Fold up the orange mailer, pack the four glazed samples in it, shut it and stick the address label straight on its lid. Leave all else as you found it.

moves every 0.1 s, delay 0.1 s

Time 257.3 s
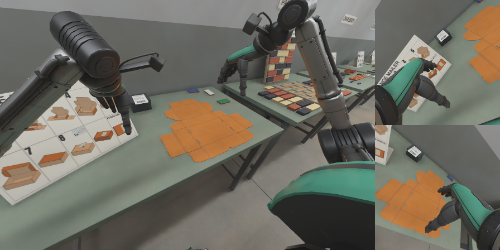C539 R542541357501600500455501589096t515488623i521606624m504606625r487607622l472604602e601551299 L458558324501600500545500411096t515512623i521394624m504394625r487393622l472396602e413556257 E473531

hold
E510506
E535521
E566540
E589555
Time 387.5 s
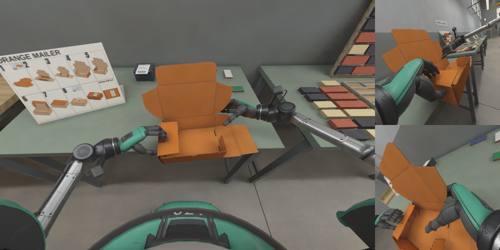C553 R535598336409534478481513597096t515488623i521605624m504607625r488607621l471604602e619561249 L475606305571570508448559438050t515486624i521422625m504421625r488420622l472418609e409593208 E500548

R501499494i500503499
R501500497 Lr499507499
R500500499501499500500
L499504500
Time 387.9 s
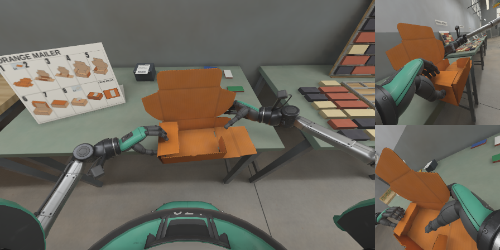C553 R536597333409535479481509598096t515488623i521606624m504607625r488607621l471604602e620560246 L475606305571570508448559438049t515485624i521422625m504421625r488421622l472418609e409593208 E500548

R500500500500500500500
hold
L500504500499500500500i500501500m500502500r499505499l500501500
Ri499499500 L499504502503504500500t501500500i500507500m500507500r500501500l500507500
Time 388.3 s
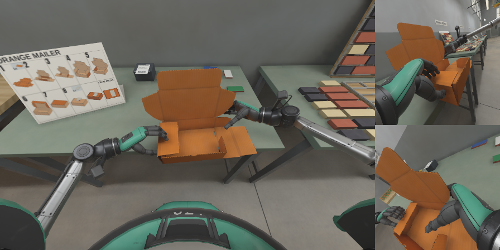C553 R536597333409535479481509598096t515488623i521608624m504607625r488607621l471604602e620561246 L475606305571570508448559438049t515485624i521422625m504421625r488421622l472418609e409593208 E500548

L498503503508509500500i500512500m500512500l500511500
L498502505511512500500i500511500m500511500r500500501l500511500
L498502505512513500500t500492499i500499500m500500499r500501500l500502500
Ri500499501 L498502504512513501500
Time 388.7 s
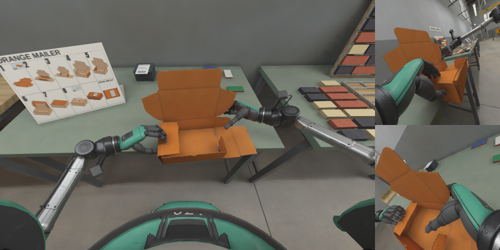C553 R536597333409535479481509598096t515488623i520606624m504607625r488607621l471604602e620561246 L474606306572569507442565451040t516485624i521432625m504428626r488421622l472428609e410595212 E500548

L498502504512513502500
Ri501499501 L499502505513513503500
L500502504512512504500
L501503503509510508500
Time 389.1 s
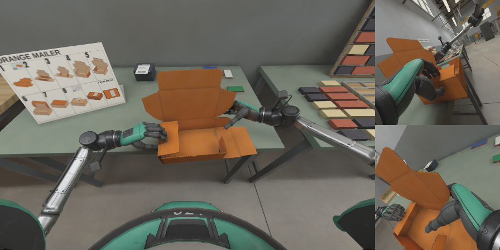C553 R536597333409535479481509598096t515488623i521606624m504607625r488607621l471604602e621561246 L474607308572569507434571476036t516477623i521427625m504425624r488422621l472427609e410596221 E500548

L502504503505507513500
L504504502501504516500
Ri500502499 L506505502499502518500
L506506502498501519500
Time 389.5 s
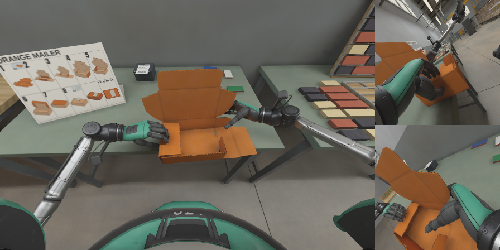C553 R536597333409535479481509598096t515488623i521604625m504607625r488607621l471604602e620561246 L474608309560580506421561491038t516477623i521426625m504424625r488422621l472427609e406595228 E500548

L505507502498500519500
Ri500503499 L504509502498499519500
Ri500504499 L504511502497499519500
L503514502497500518500
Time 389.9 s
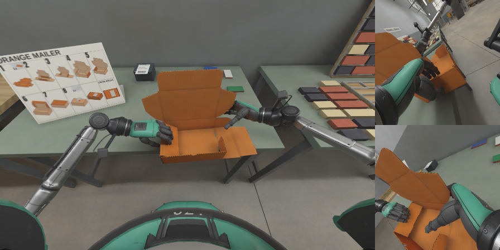C553 R536597333409535479481509598096t515488623i521602625m504607625r488607621l471604602e620561246 L476611310537593503407537490038t516477623i521425625m504424625r488422621l472427609e401591236 E500548

L501516501498500517500
L500512500499500512500t500497500i500505499m500503500l500501500
Lt500496500r500501500l500503500
Lt500494499i500505499m500503500
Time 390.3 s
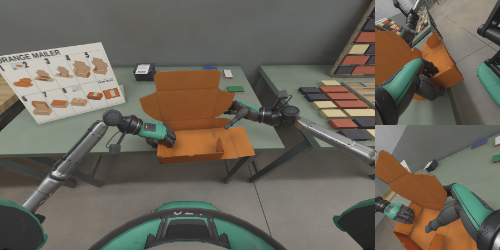C553 R536598333409535479481509598096t515488623i521606624m504607625r488607621l471604602e620561246 L476617310514599500402514490037t516477623i521426625m504425624r488422621l472427609e401589243 E500548

Lt500493499i500505500m500504500l500503500
L500500500t501492499i500505500r500501500
Lt501491499i500506500m500504500
Lt501490498i500507499m500505499r500502500l500502500
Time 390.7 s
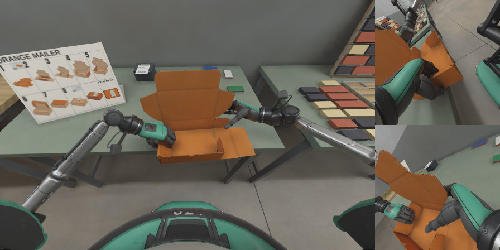C553 R536597333409535479481509598096t515488623i521606624m504607625r488607621l471604602e620561246 L476617310513599500401513490031t516474623i521429625m504428625r488423621l473430609e401589243 E500548

Lt500489498i500508499m500506499l500503500
Lt500489497i500509498m500506499r500502500l500503500
Lt500489497i500509498m500506499r500502500l500503500
Lt501488497i499510498m500506499r500502500l500503500
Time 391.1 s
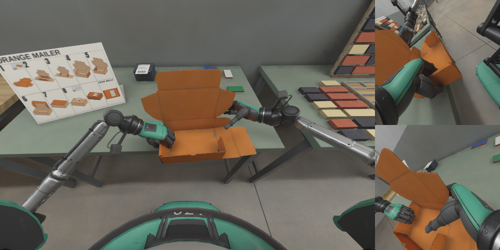C553 R536597333409535479481509598096t515488623i521606624m504607625r488607621l471604602e620561246 L476617310513599500401513490022t516469623i521433625m504432625r488425621l473433609e401589243 E500548

L497499499t501486496r500502500
L494498499499500500500t501484495i499510497m500506498r500502500l500502500
L495498499t501482495i500512497m500507498r500502500l500502500
Lt501481494m500508498r500503500
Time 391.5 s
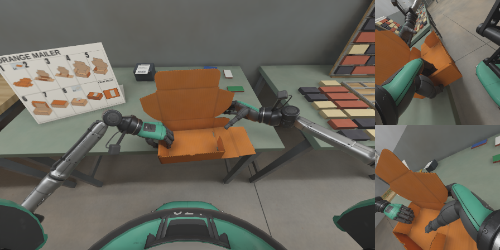C553 R536597333409535479481509598096t515488623i521606624m504607625r488607621l471604602e620561246 L475617310514599499401513490021t516469623i520434625m504433625r488428621l473436610e400589242 E500548

Lt501480493i500513496l500502499
Lt502479492i500514496m500509497r500503500l500503499
Lt502477492i499515496r500503499
Lt502476491i499515495r500503499l500501500
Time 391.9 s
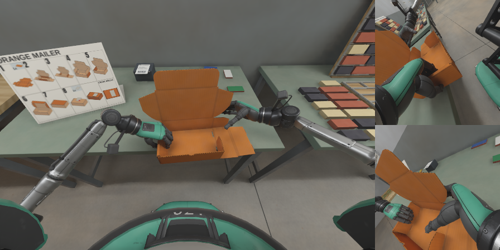C553 R536597333409535479481509598096t515488623i521606624m504607625r488607621l471604602e620561246 L474617310513599499401513490020t516469623i521435625m504434625r488431621l472437609e400589242 E500548

Lt502475490i499515495m501509496r500503500
Lt502474490i500516495l501501500
Lt502473489m501510496r500502500
Lt502472488i500517494r500503499
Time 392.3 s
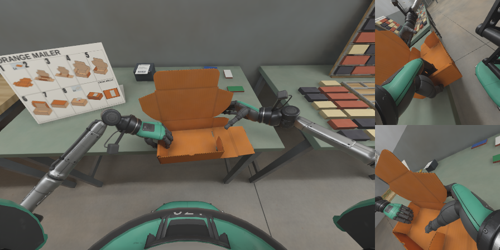C553 R536597333409535479481509598096t515488623i521606624m504607625r488607621l471604602e620561246 L474617310513599499401513490019t516469624i521435626m504435625r488434621l472437609e400589242 E500548

Lt501477491i499514495m500508497r500502500l500501500
Lt501479492i499513495
Li499513496
Lt501477491r500502499
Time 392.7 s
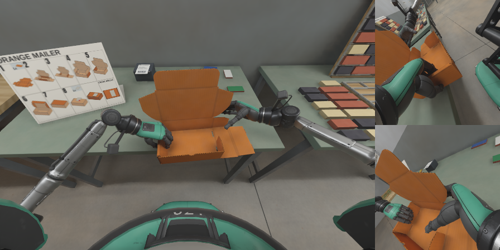C553 R536598333409535479481509598096t515488623i521606624m504607625r488607621l471604602e620561246 L474617310513599499401513490019t516469623i521435625m504435625r488435621l473437609e400589242 E500548

Lt502474490i499515495m501509497r500503499l500502500
Ri500499500 Lt502471487i499517494m501510496
Lt503469487i499518494m500511496
Ll500503499
Li500517494m500510496
hold
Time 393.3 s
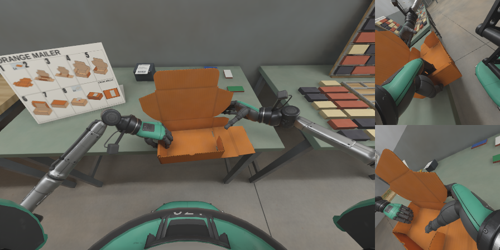C553 R536597333409535479481509598096t515488623i521605624m504607625r488607621l471604602e620561246 L474617310513599499401513490015t516467623i520437625m504436625r488436621l472438609e400589242 E500548

hold
Lt502471487i499518494m501510497r500502500
hold
L501498499
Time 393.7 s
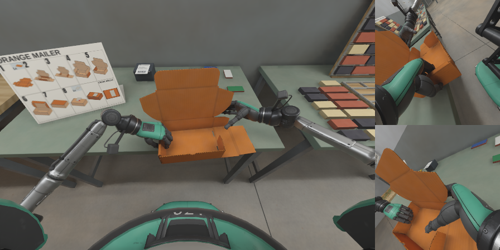C553 R536597333409535479481509598096t515488623i521605624m504607625r488607621l471604602e620561246 L474617310513599499401513490011t516464623i520439625m504439624r488437621l472439609e400589242 E500548

Ri500499500 Lt502472486i500516494m500509497r500502500
Lt502475488i500516494m500509497r500502500
Ri499498501
Ri499496502
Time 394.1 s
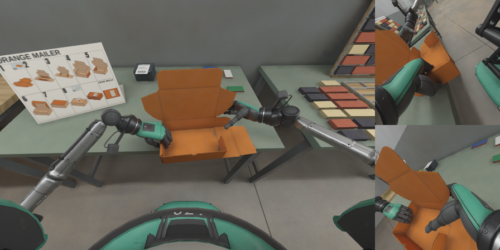C553 R536598333409535479481509598096t515488623i521604624m504607625r488607621l471604602e620561246 L475616310513599499401513490004t515460622i520442625m504441624r488439621l472439609e400589242 E500548

Ri499495502 L500501500t502481492i501513495m500507497r500502500
Ri500496501 L500503500t501486494i501510496m500506497r500501500
L500505500t501489496i501508497m500505498
Ri501504499 L500506500t500491497i500507498m500504499
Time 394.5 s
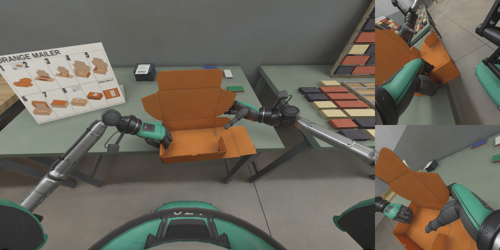C553 R536598333409535479481509598096t515488623i520600626m504607625r488607621l471604602e620561246 L475617310513599499401513490004t515461622i520442625m504441625r487440621l472439609e400589242 E500548

Ri501506499 L500506500t500493498i500505499m500503499
Ri501505499 L499507500t500494498
Ri500503499 L499506500t500495499i500504499
hold
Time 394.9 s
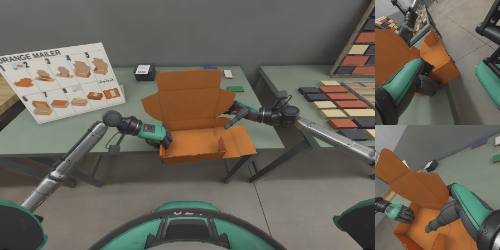C553 R536597333409535479481509598096t515488623i521604625m504607625r488607621l471604602e620561246 L475618310514599500401514490005t515462623i521442625m504441625r488440621l472439609e400589242 E500548

Ri500501500 Lt500496499
Li500503499r500499500l499500500
L499504500
Lm500502500
Lt500496499m500502499
Lm500503499l501501500
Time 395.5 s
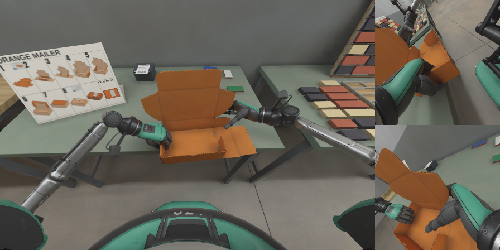C553 R536597333409535479481509598096t515488623i521606624m504607625r488607621l471604602e620561246 L475619310514599499401514490006t515462623i521442625m504441625r487439621l472439609e400589242 E500548

Li500504499
R503499502501501501500 Lt501487496i499508497m500506498r500501500
R510499506503503502500 L499500500t503476490i499514495m501509497r500502499
R516499508503504501500 L499499500t503472487i499516493m501510496r500503499l500502500
R520500506 L500499501500501501500i499517493m501511495
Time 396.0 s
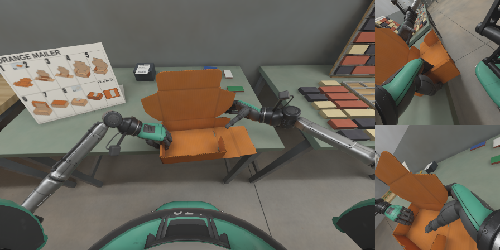C553 R538597334408534481482506598096t515488623i521606624m504607625r488607621l471604602e620561245 L475619310514599499401513490004t515461623i521442625m504442625r487440621l472439609e400589242 E500548

R524500504 L500499503500502500500i499518493
R529500503500500501500 L499500503500502500500t504472486l500502500
R532500503e500505492 L499500504500503500500
R533500503e499507493 L499499505500505500500t502479490i498514494m500509496r500501500
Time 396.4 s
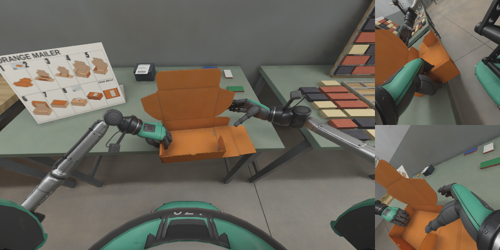C553 R548597336407534484484505599096t515488623i521606624m504607625r488607621l471604602e621560243 L474619311513599499401513492004t516461623i523443625m504442625r487441621l472441609e401589243 E500548

R531500503500500500500e498506495 L499499506500505500500t501481492i497512495m500508496l500502500
R529500503e498505497 L499500506500504500500i497513495
R521500502e499502499 L500500504500503500500
R510500500 L500500502499502500500t502478490i499515494m501509496r500501500l500502499
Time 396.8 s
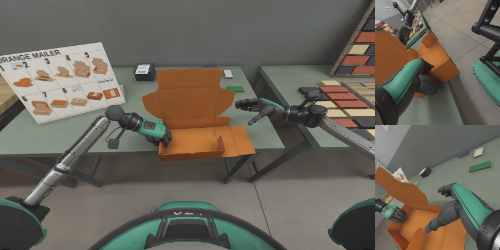C553 R562597337407534484485505599096t515488623i521606624m504607625r488607621l471604602e621563240 L474619313513599498401513499004t516461623i521442625m504443625r487442621l472442609e402589247 E500548

Lt502479491i500514494m501508496
L500500500500500500500t501481492i500513495
Lt502478490i500515494r501502500
Lt501481492i499513495r500501500l501500500
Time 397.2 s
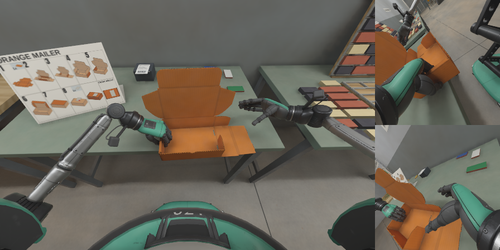C553 R564597337407534484485505599096t515488623i521606624m504607625r488607621l471604602e621562240 L474619313513599497401513500004t516461623i521442625m505443625r487442621l472443609e402589248 E500548

R500500501502499499500
R501499508508492495500 Lr500501500
R503497516514484491500 L500500500500501500500
R504497520517481488500
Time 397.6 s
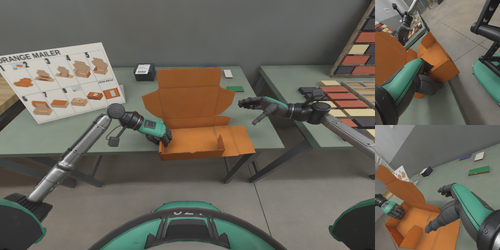C553 R565597339410539479477498597096t515488623i521606624m504607625r488607621l471604602e620564243 L474619314513599497401513500004t516461623i521442625m505443625r488443621l473443609e402589248 E500548

R504497519518481487500 L500500501500501500500
R503497518519481488500 L499500500500501500500
R503498516519481488500 L500500499500501500500
R503499514519481488500 L500500500500501500500
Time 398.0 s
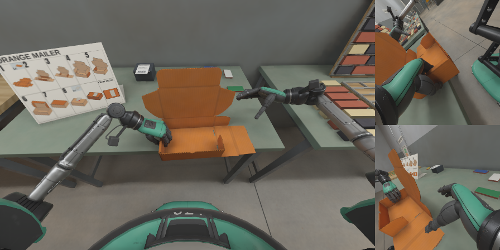C553 R567597347427561469448480583096t515488623i521606624m504607625r488607621l471604602e612568259 L474619313513599497401513502004t516461623i521442625m505443624r488443621l473443609e402589248 E500548

R504501511518481487500 L500500500500502500500
R504504507518481487500
R504506504518481488500 L500500500500501500500
R504509499518480488500 L500499500500501500500t500481492m500507497r500502499
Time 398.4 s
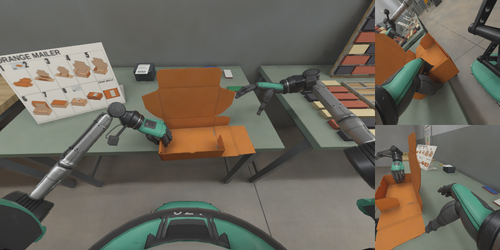C553 R570599351449581470423473558096t515488623i521606624m504607625r488607621l471604602e605564271 L474619313512599497401513504004t516461623i521442625m505443624r488443621l473443609e403589249 E500548

R504511496519480488500 L500500500500502500500
R505513494519481488500
R505513493518481488500e507497495 L500499499500501500500
R504516492518481488500e508498493 L500500499500502500500
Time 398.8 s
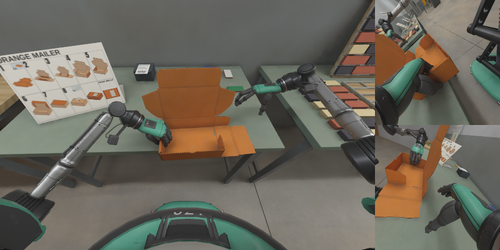C553 R573605350472595483406477525096t515488623i521606624m504607625r488607621l471604602e604563274 L474619314512599497401513506004t516461623i520442625m504443624r488444621l473443609e403589250 E500548

R503519493517482489500 L500500500
R498525493512487492500 L500500500500502500500
R494530494506493496500 L500500500500502500500r500500501
R495520497503497499500 Lt500478490i500515494m500508496
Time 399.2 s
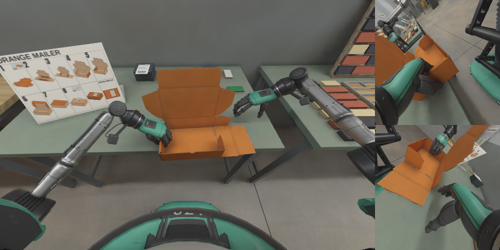C553 R573614347489599498401489499096t515488623i521606624m504607625r488607621l471604602e606564271 L474619313512599496401513509004t516461623i520442626m504444624r488444620l473443609e403589250 E500548

Lt501475489i500517493m500509496r500502500
R500500499 Lt501472486i499519492m500510495r500504499
hold
R499500500 Lm501509495
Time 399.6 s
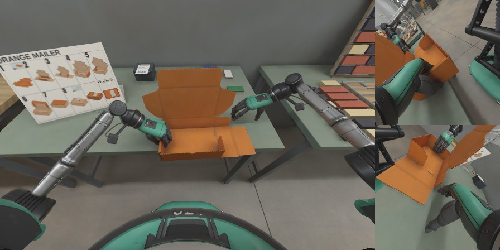C553 R572618347489599500401489497096t515488623i521606624m504607625r488607621l471604602e606565269 L474619313512599496401513509003t516461623i521442625m504444624r487445621l473443609e403589251 E500548

R491500505500499500500 Lt500479491i499515494m501507496
R483500508500497499500 Lt499482493i500513495m501507497r501502499
R478501504
R478501499
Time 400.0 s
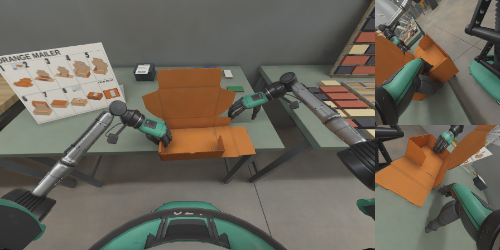C553 R568618349490599500401490495096t515488623i521606624m504607625r488607621l471604602e603566272 L474619313512599496401513509004t516461623i520442625m504444624r488446621l473443609e403588251 E500548

R482501494
R488500491 Lt499481492r500501500
R494500489
R498499488
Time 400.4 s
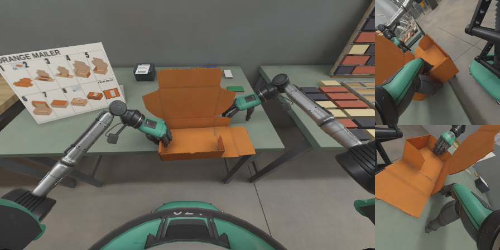C553 R561619346490600500401490495096t515488623i521606624m504607625r488607621l471604602e603568271 L474619313512599496401513509004t516462623i521442626m504444625r488445621l473443609e403588251 E500548

R499500487 Lr500502499
R500500488
R500500493
Lt499479491i499514495m501508496
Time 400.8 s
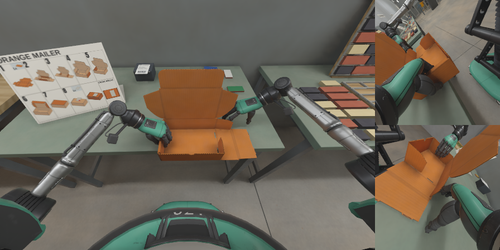C553 R561619341490599500401490495096t515488623i521606624m504607625r488607621l471604602e606568266 L474619313512599496401513509004t516462623i521442625m504444625r487445622l473443609e403588251 E500548

Lt500476489i499515493r501504499
Ri500499500 Lt501473487i499517493m500509495
L500499500t500478490i499514494m500508496r500503499
L500496500t500492498i500505499m500503499r500501499
L500493500t500501500i500499500m501499500r500499500l500499500
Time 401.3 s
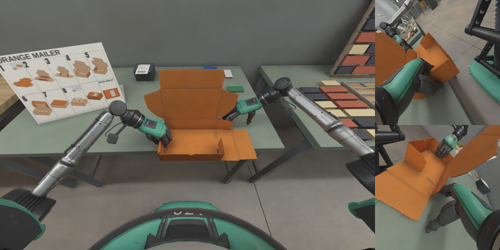C553 R561619341490599500401490495096t515488623i521605624m504607625r488607621l471604602e607568266 L474618313512599496401512510004t516462623i521442625m504444625r488445622l473443609e403588251 E500548

Ri500501500 L500492500t500501500i500499500m500499500r500498500l500498500
L500494500t500501500i500498500m500498500r500498500l500497500
L500496500t500502500i500498500m500498500r500497500l500497500
L500497500t500506500i500494500m500494500r500493500l500493500
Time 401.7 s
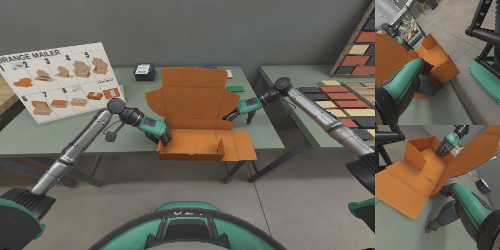C553 R561619341490599500401490495096t515488623i521606624m504607625r488607621l471604602e607568266 L474616313512599496401512509009t516464624i521440626m504441625r488442622l473441609e403588251 E500548

L500497500t499513500i500490500m500489500r500488500l500491501
L500497500t499516500i500486500m500486500r500485500l500488501
L500497499500500501500t499518500i500484499m500485500r500483500l500485500
L501498499501499503500t500518500i500483499m500484500r500487500l499479499
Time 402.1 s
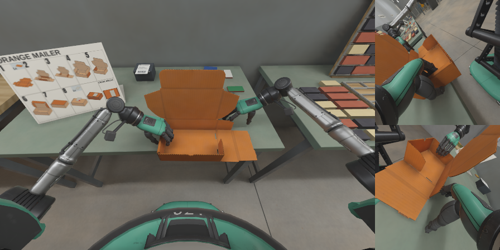C553 R561619341490599500401490495096t515488623i521606624m504607625r488607621l471604602e607568266 L474615313512599496401512509036t515478624i521427626m504428625r487428622l473429610e403588252 E500548

L502499499501498506500t500518500i500482500m500482500r500482500l500480498
L503500499501497509500t500518500i500485500m500481500r500483500l500482496
L504500499502496511500t501515500i500484500m500481500r500481499l500487494
L505500499502496512500t500514499m500485500r500484499
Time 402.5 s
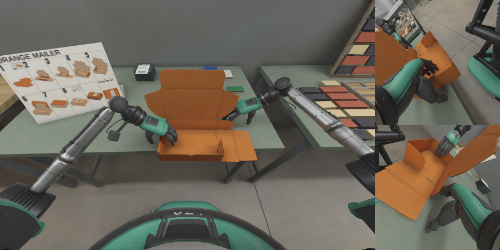C553 R561619341490599500401490495096t515488623i521606624m504607625r488607621l471604602e607568266 L474615313502600498400502506081t515501624i521406625m504406625r487406622l473404607e403587253 E500548

L505500498502497511500l499493497
L503501498502497509500i500496499l499494497
L501501499501498505500
L501501500
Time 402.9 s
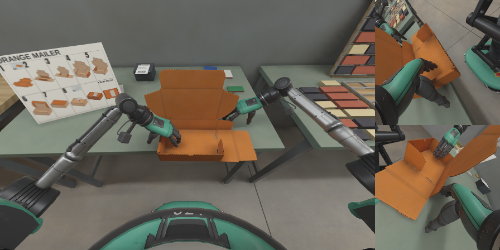C553 R561619341490599500401490495096t515488623i521606624m504607625r488607621l471604602e607568266 L475615313487599500401487501096t515512623i521396625m504394625r487393621l472397603e404586256 E500548

L500502500
L500502500
L500503500
L500503500
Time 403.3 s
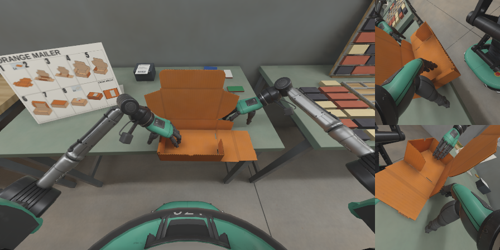C553 R561619341490599500401490495096t515488623i521606624m504607625r488607621l471604602e607568266 L476616313487599500401487501096t515512623i521395625m504394625r487393621l472396602e404587257 E500548

L500505500
L500506500
L500504499
hold
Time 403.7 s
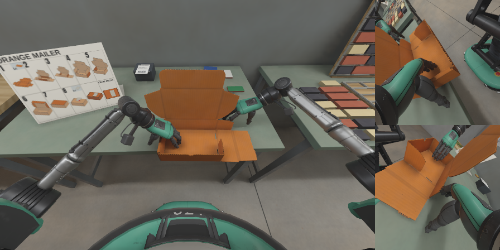C553 R561619341490599500401490495096t515488623i521606624m504607625r488607621l471604602e607568266 L476618313487599500401487501096t515512623i521395625m504394625r487393621l472396602e404587256 E500548

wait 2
L500501500
L500504500
L500506500
L499508500
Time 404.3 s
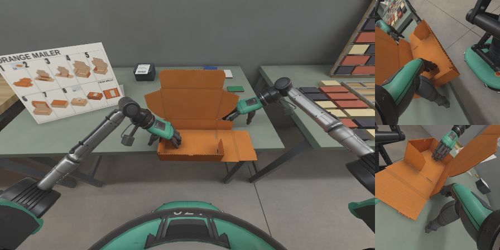C553 R561619341490599500401490495096t515488623i521606624m504607625r488607621l471604602e607568266 L476619313487599500401487501096t515512623i521395625m505394625r487393621l472396602e404587256 E500548

hold
R500500500 Lm499498501
hold
hold
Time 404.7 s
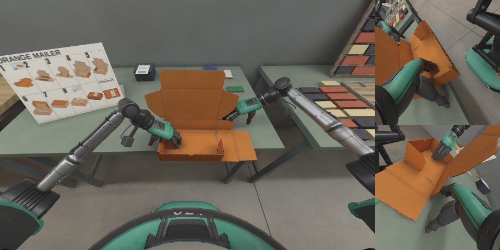C553 R561619341490599500401490495096t515488623i521606624m504607625r488607621l471604602e607568266 L476619313489599501401489501096t515512623i521395625m505395625r487393621l472396602e404587255 E500548

Lm498497501
L499507500
hold
R501500498499501500500
R505501490499504501500e513495487 L499507500m498496501
R506501481500506501500e520493476
